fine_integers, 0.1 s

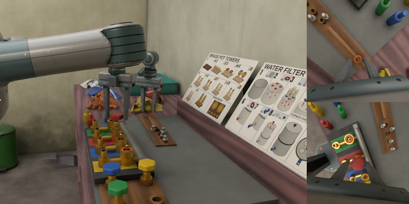R 517 -30 955, -1 0 -100, 86 -51 0, 64. L 736 278 885, 0 0 -100, -79 61 0, 48. Base. Camera 344 -1045 1277, 29 92 -25, 96 -29 4
51738,-2990,95462,-27317,-15464,85,6404,73559,27801,88469,13821,-28201,-8,4826,0,0,0

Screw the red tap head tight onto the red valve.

51689,-3026,95455,-25586,-18272,-2,6404,73557,27806,88457,13821,-28200,-4,4826,9,-3,-1
